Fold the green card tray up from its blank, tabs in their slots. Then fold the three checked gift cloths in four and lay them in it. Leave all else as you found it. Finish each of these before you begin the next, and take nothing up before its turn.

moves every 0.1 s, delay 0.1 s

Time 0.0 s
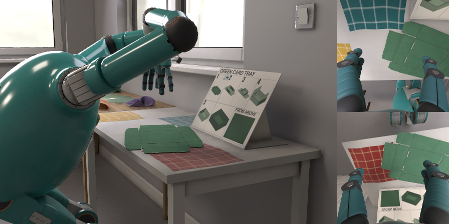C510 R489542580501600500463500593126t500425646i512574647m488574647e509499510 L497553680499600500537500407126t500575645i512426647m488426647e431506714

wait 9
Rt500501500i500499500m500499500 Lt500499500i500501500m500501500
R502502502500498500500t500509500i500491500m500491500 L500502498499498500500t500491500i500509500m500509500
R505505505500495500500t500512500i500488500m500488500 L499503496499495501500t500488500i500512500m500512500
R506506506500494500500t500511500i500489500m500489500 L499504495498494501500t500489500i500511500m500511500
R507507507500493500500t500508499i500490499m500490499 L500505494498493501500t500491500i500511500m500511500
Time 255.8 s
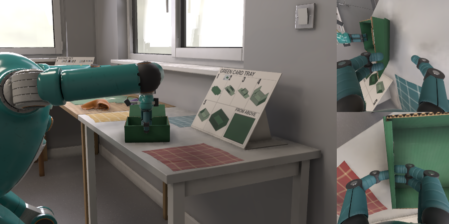C510 R480587608500600499495501600004t500488628i512509629m488509629e484530535 L476579692504561421497579561063t500553646i512472630m488473630e416539692

Lm500498500
Lt500502500
Lt500503501
Lt500501502i500505498m500505498
Lt500488503i500510496m500510496
Lt500478502i500514495m500513495
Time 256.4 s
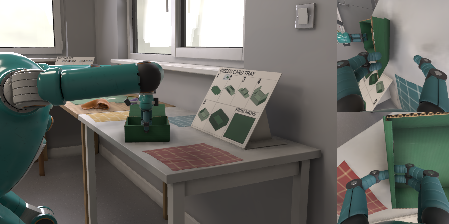C510 R480587608500600499495501600004t500488628i512509629m488509629e484530535 L476579692504561421497579561068t500556647i512472630m488472630e415539692

Lt500479500i500510496
Lt500485499i500505499m500505499
Lt500522497i500488504m500488504
Lt500519498i500487505m500487505
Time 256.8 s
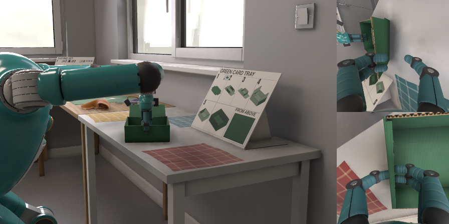C510 R480587608500600499495501600004t500488628i512509629m488509629e484530535 L476579692504561421497579561035t500534647i512483626m488482626e415539692

Lt500517498
Lt500505498
Lt500503499
hold
Lt500506502i500503499m500503499
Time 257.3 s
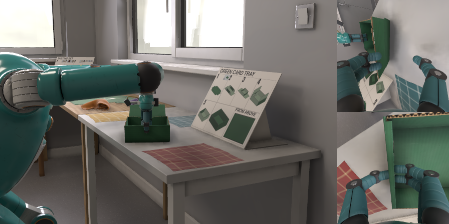C510 R480587608500600499495501600004t500488628i512509629m488509629e484530535 L476579692504561421497579561068t500555645i512470631m488470631e415539692

Lt500492503i500508497m500509497
Lt500479503i500513495m500513495
Lt500476501m500511496
Lt500483499
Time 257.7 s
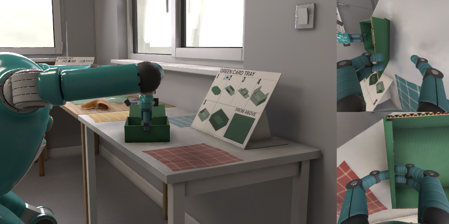C510 R480587608500600499495501600004t500488628i512509629m488509629e484530535 L476579692504561421497579561049t500545648i512479627m488479627e415539692

Lt500491498i500502500m500502500
Lt500525497i500487504m500487504
Rt500514493i500488492m500488493 Lt500521498
hold
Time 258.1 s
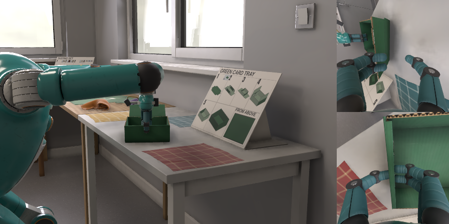C510 R480587608500600499495501600004t500488628i512509629m488509629e484530535 L476579692504561421497579561050t500544647i512478628m488478628e415539692

Lt500505499
Lt500503500i500498501
hold
Lt500505502i500503500m500503500
Lt500493503i500509497m500509498
Lt500479502i500514495m500513495
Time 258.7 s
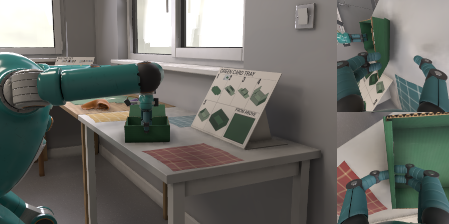C510 R480587608500600499495501600004t500488629i512509629m488509629e484530535 L476579692504561421497579561070t500557646i512470631m488470630e415539692

Lt500505498i500499501m500499501
L501501499t500505497
L501501497t500509497
L500502496
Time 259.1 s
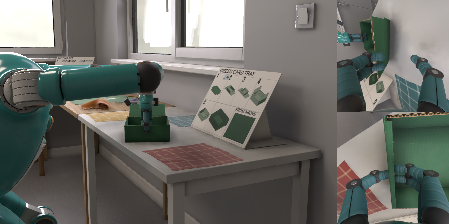C510 R480587608500600499495501600004t500488629i512509629m488509629e484530535 L476579691504561421497579561062t500554647i512475630m488475630e415539692

L500502496i500499500
L501501497
L501501497501500500500t500501500
L500501497
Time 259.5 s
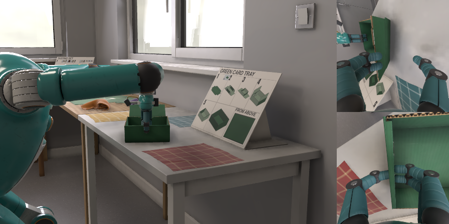C510 R480587608500600499495501600004t500488629i512509629m488509629e484530535 L476580690503561421497579561066t500554645i512472631m488472631e412538694

L500501498t500506501i500503499m500503499
Lt500511500i500499500m500500499
Lt500501500i500499500m500499500
Lt500496499i500499500m500499500
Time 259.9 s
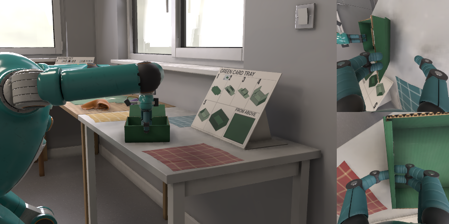C510 R480587608500600499495501600004t500488629i512509629m488509629e484530535 L476580689503562422497579562070t500560646i512473630m488473630e411537695

hold
hold
Lt500498500
Lt500497500
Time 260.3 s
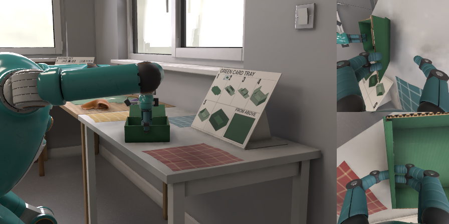C510 R480587608500600499495501600004t500488629i512509629m488509629e484530535 L476580689504562422497579562066t500554645i512472630m488472630e411537695

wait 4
Lt500501500
Lt500505502i500502500m500502500
Lt500495503i500507498m500507498
Lt500482502i500512496m500512496
Lt500477500i500512495m500512495
Lt500511498i500491502m500491502
L500501502t500514498
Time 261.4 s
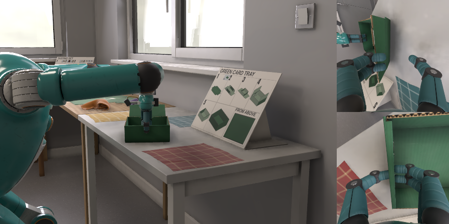C510 R480587608500600499495501600004t500488629i512509629m488509629e484530535 L476580689504562422497579562043t500541648i512481627m488481627e411537695

L500501503
L500501504t500505498
hold
Lt500502500
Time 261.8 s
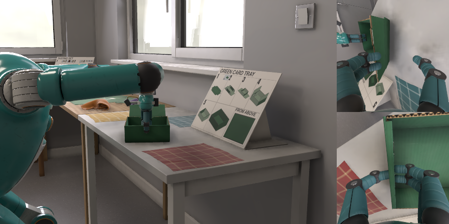C510 R480587608500600499495501600004t500488629i512509629m488509629e484530535 L476580690504562422497579562069t500555646i512469631m488469631e412538695

Lt500501500
Lt500499500
Lt500498500
L500500501499500500500t500497500
hold
